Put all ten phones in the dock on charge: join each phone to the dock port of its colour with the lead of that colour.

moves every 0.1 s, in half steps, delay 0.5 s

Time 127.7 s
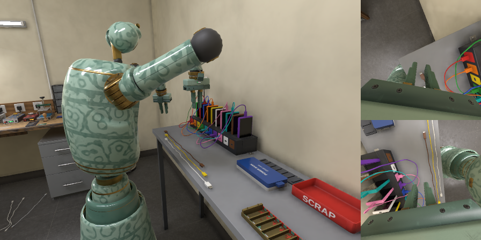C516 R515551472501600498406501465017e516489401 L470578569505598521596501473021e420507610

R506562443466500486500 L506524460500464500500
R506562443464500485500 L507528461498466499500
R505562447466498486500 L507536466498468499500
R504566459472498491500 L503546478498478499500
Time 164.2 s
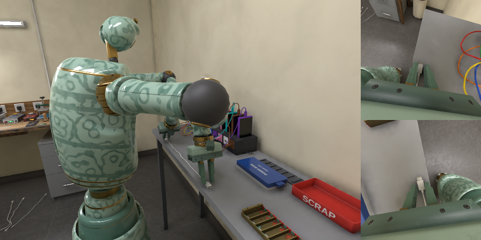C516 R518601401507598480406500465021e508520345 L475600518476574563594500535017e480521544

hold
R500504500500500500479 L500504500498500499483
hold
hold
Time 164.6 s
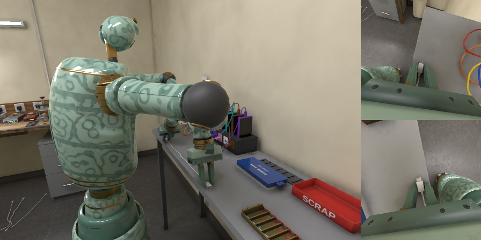C516 R518603401507598480406500465021e509522345 L475602518477574563594500535017e480522543

hold
R498490503 L501490498
R496464509 L505464493
R497434518502496501500 L510434492496500499500
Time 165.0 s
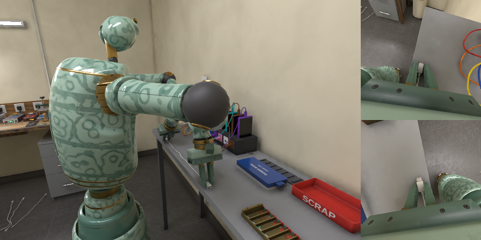C516 R518603401508598480406501465015e509522345 L475602518477574563594499535011e480522543

R499416526500492500500 L519414494492500497500
R501420537500482500500 L526416498485500494500
R501442547499472502500 L529432501475500490500
R501460554499464502500 L530446502469500488500e454474566
R500466556500462500500 L530452502465500488500
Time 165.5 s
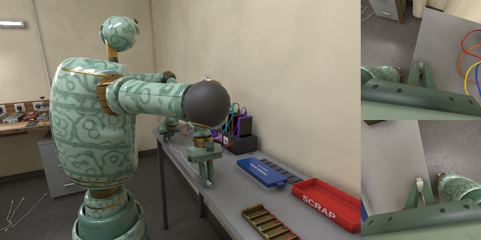C516 R518600402508598480406500465015e509520345 L475599517477574563594499535011e480520543

R499468558501462498500 L528452502465500488500
R497470557500462500500 L527450499466500486500
R498476555502462501500e519472550 L529450501466500486500
R498480555502464501500 L532452500466500486500
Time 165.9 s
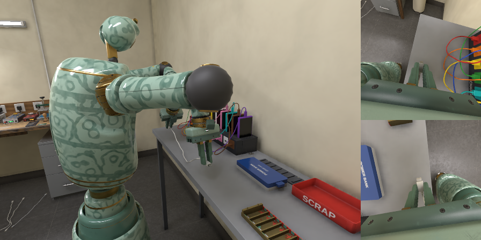C516 R518585409510598482412500453015e512513349 L480583516480582554594500535011e475507550

R498484555500464500500 L533454501466500486500
R496490555500462500500 L536456501466500486500
R496496555502462501500 L539458503466500486500
R496500555503464500500 L543458505466500486500
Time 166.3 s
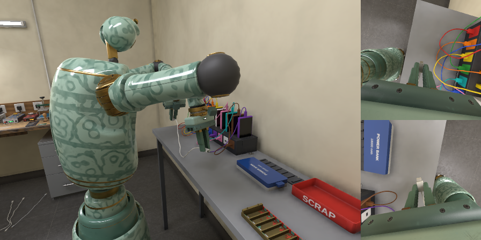C516 R518578421515598485428500431015e518508360 L486572516489594531594500535011e465505563

R496500555503464500500 L546460508466500486500
R494500554500462500500 L547460506466500486500
R494500554500462500500 L547460506466500486500
R496500555500462500500 L549460507464500485500
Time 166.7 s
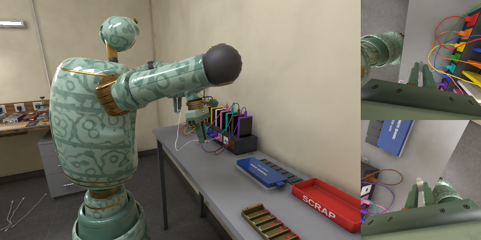C516 R518574433518598489449500414015e522503370 L493563516498600506594500534011e455506573

R496502555502464501500 L549460507464500485500
R498504555503464500500 L547460506466500486500
R508510555503462500500 L554460506465500488500
R526522554500462500500 L565462509463500487500
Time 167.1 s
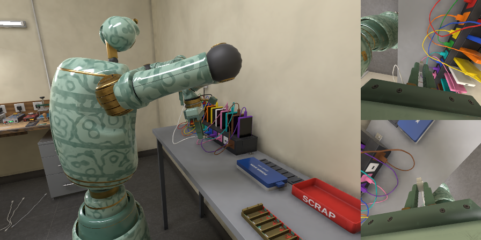C516 R517575445520598495475500403015e524502380 L503554517507598481594499534011e448510578

R546536554500464500500 L581468510466500486500
R566550548501468498500 L598478510472500488500
R571554537503476500500 L607492504480498491500
R565550526503484500500 L609506501483498493500
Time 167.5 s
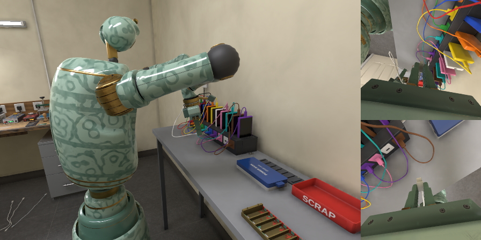C516 R516575457521598501501500400015e526502390 L513546518517589457594499534011e445515580

R553542518501492498500 L594522497489498495500
R547536513 L572542491
R533524508 L544554489
R516510501500500500500 L520554492
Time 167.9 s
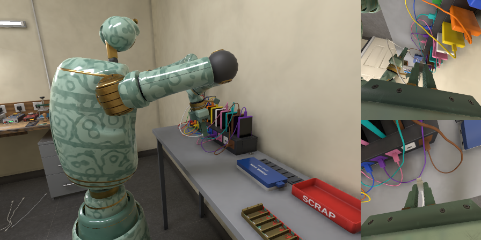C516 R525582468520598506527500404015e527506397 L530539520523574437594499534011e452519577

L504540498
R498498499 L498518499
L498504499500500500500
hold
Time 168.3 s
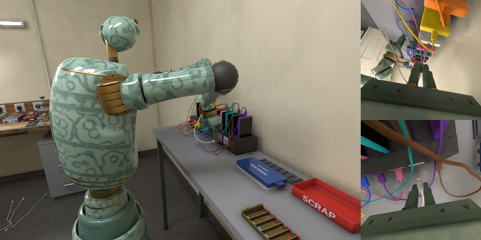C516 R537592473519598508535501406015e528513400 L550544520526568431594500534011e465522566

hold
hold
R509498504 L499510502
R520498507501500498500 L499520502498500499500
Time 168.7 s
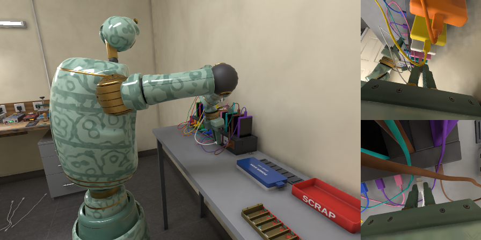C516 R539593473519598508535501406015e528514401 L552552519526568432594499535011e467526564

R520498507 L499524502
R513498506 L500520500
R507498505 L498516499
L498510499
L497506500
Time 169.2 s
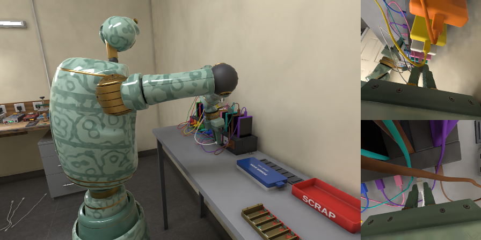C516 R540593473519598508535501406015e528514401 L552553519526568432594499535011e467526564

hold
hold
hold
hold
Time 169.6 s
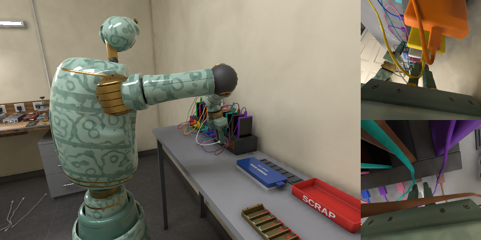C516 R543593475520598508535501406015e528514402 L552557519526567431594499535011e466529564

R501500498 L501500498
L502504497
R507500500 L501508498
R514498505500500497500 L498512499502500501500
R520500507501500496500 L500518500503500502500
R526500508502500494500 L501526498506500502500
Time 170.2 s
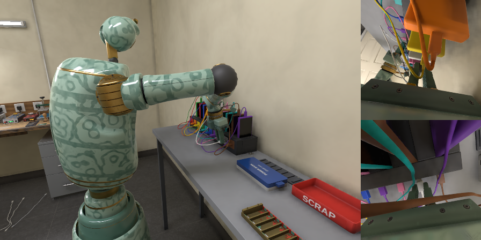C516 R544593475520598508535501406015e528514402 L552558519526567431594499535011e466530564

R529500511 L501530498
R532500510503500492500 L503532500507500505500
L503528500
hold
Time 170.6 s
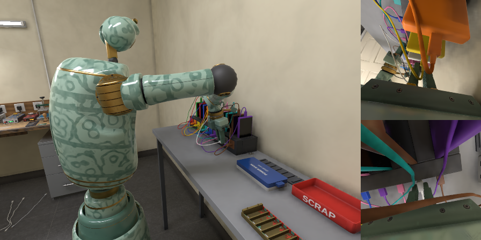C516 R544593475520598508535500406015e528515403 L552559519526568431594499535011e466530564

hold
hold
R510500502501502498500 L502514501500502503500
R498498499500502503500 L502504501496502502500
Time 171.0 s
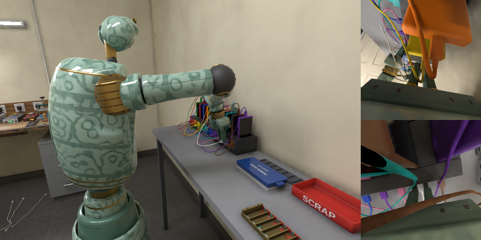C516 R546593475521598508535500406015e528515404 L552561519527569433594497535011e467530563

R497498498 L502500501
R497498498499500502510 L502500501500500500510
hold
L498500499
hold
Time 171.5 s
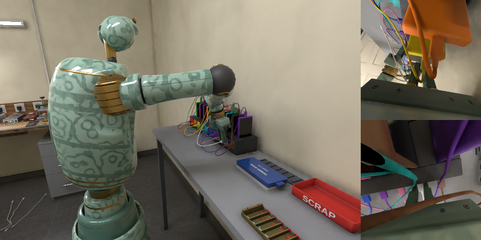C516 R546593475520598508535500406015e528515404 L552561519527568432594498535011e467530563

R498496499 L498496503
R492474497 L492480519
R483448493 L483462535503500500509
R457438485 L475446546510500502500
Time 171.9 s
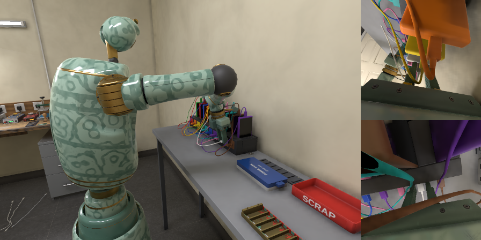C516 R546593475519598508535500406025e528515403 L553561519526568431594499535021e467530563

R432442475 L471438548520500507500
R421448462 L470442550528500512500
R420450454500500500525 L470452554532500513500
R426450439 L471468563534500514500
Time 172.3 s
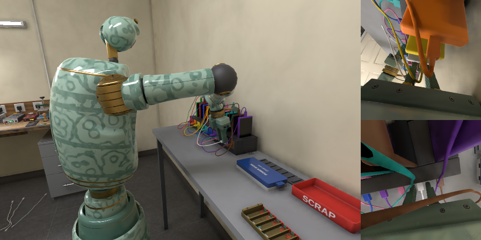C516 R545591475519598508535500406025e528513402 L552559521526568431594499534021e466530564

R435454425 L473484567535500512500
R443458417 L475494568537500513500
R450462414 L475498571537500513500
R461468427 L474498572534500514500
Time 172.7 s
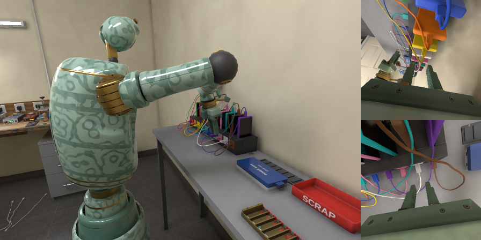C516 R533579470520598508535500406025e527504396 L547548531523577441594499535030e463519567

R470476445 L474498572534500514500
R483486469 L475502571532500513500
L478508567528500509500
L482518561520500507500
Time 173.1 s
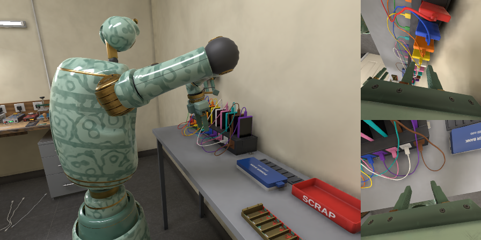C516 R519569456520598508535501406050e523497382 L541543545516591462594498535030e462508567

R499500502 L486522551512500504500
L491516530
L496504509502500501500
hold
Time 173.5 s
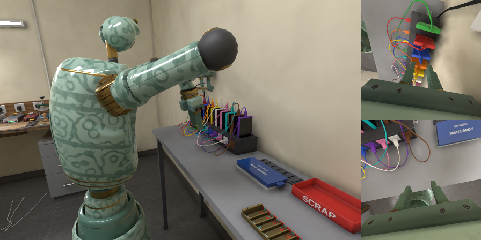C516 R513564444520598508535501406050e519495371 L536543561507599485594499535030e461501565

hold
L498520499497500498497
L500540497494500498500
L499544494490500498500
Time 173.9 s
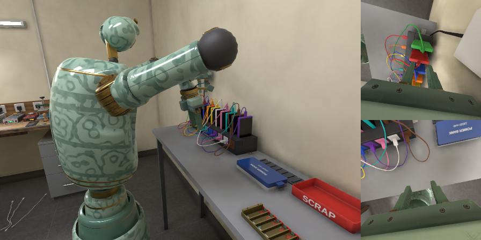C516 R513564444520598508535500406050e519495371 L533546571503600495594498535030e460501567

L502536490489500495500
L504528488489500495500
L503526485489500495500
L505526486491500496500
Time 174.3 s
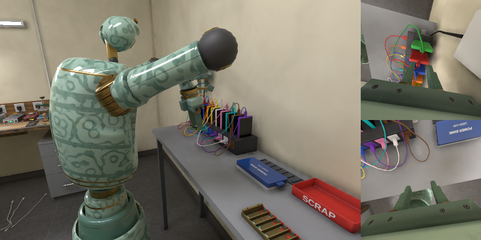C516 R513564444520598508535500406050e519495371 L533547571504600495594498535027e460502567

L504524488491500496500
L500512493
hold
hold
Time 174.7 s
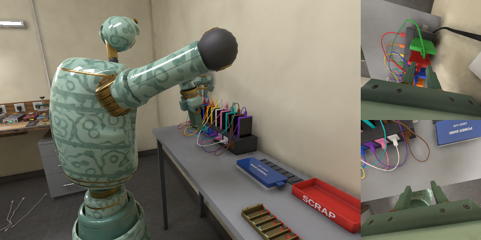C516 R513564444520598508535500406050e519495371 L534556569506599487594499535027e459508570

hold
hold
hold
hold
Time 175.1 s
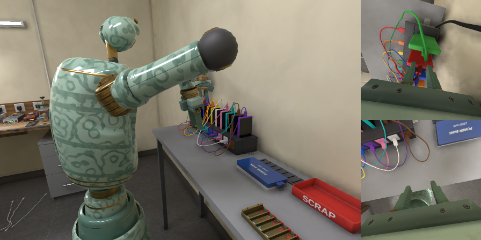C516 R513564444520598508535500406050e519495371 L534561567508598481594499535027e458511571

hold
hold
L500500497499500502497
L501500496498500503473
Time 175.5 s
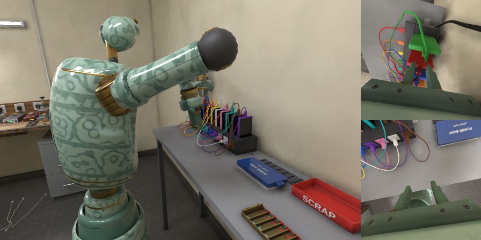C516 R513564444520598508535500406050e519495371 L534561567508598481594499535027e458511571

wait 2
L498500499
L498502499
L498510499
L498518499502500501500
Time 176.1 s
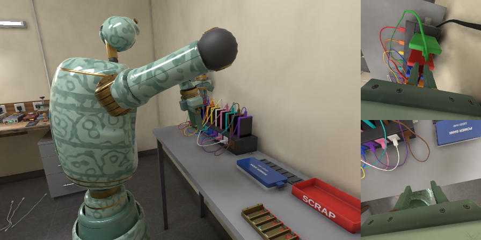C516 R513564444520598508535500406050e519495371 L534561566507598481594500535011e459511571

L498524499503500502500
L498528499
L498530499502500504500
hold
hold
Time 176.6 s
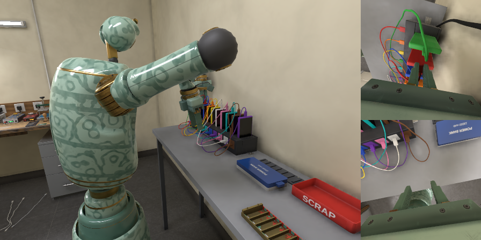C516 R513564444520598508535500406050e519495371 L535561566507598480594500535011e459512570

L498516499500500503500
L498506499498500503500
L498502499
L498502499500502500515
hold
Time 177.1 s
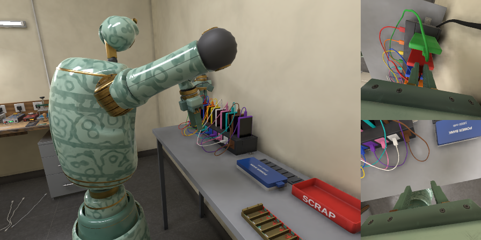C516 R513564443520598508535500406050e519495371 L535561566508598481594499535011e459512570

L498502499500500500500
hold
L499496502
L496482509508500503500
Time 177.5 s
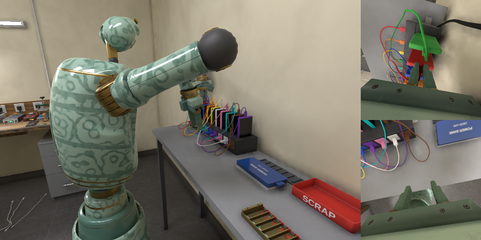C516 R513564444520598508535500406050e519495371 L535561566507598480594501535011e459512570

L493466517515500503500
L491454520517500504500
L489448519517500504500
L485436511512500504500
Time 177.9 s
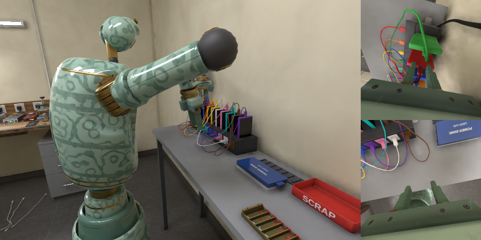C516 R513564444520598508535500406050e519495371 L534561566507598480594500535026e459512570

L472428502508500503524
L445432496
L421442491498500499500
L405454493494500498500
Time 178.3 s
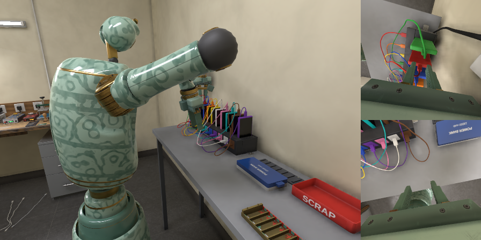C516 R513564444520598508535500406050e519495371 L533554570505599490594499535026e459507569

L401464495494500498510
L399476495494500498500
L397484497493500500500
L395490500493500500500
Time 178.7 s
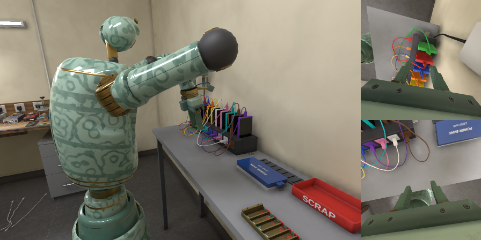C516 R513564444520598508535500406050e519495371 L525540570503600495594499535050e454498570

L400494501493502500500
L415496499
L435496499496500499500
L465498498
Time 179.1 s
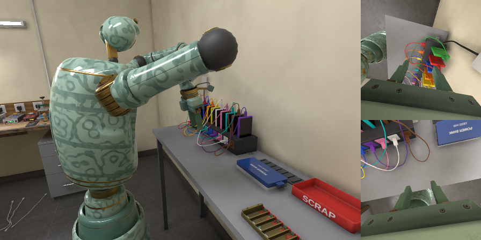C516 R513564444520598508535500406050e519495371 L505534569506599491594498535060e435497580

hold
L498500499
hold
hold
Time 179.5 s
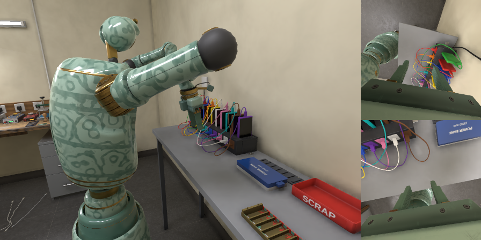C516 R513564444520598508535500406050e519495371 L486533569507599487594498535060e416501586

hold
hold
hold
hold
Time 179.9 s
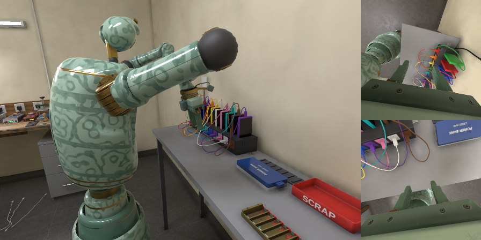C516 R513564444520598508535500406050e519495371 L483533569507599486594498535060e412503587

hold
hold
hold
hold
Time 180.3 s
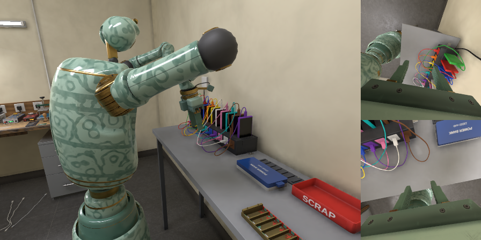C516 R513564444520598508535500406050e519495371 L483533569507599486594499535060e412503587

hold
hold
hold
hold
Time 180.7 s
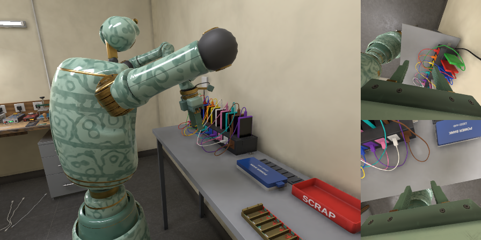C516 R513564444520598508535500406050e519495371 L483533569507599486594499535060e412503587

done
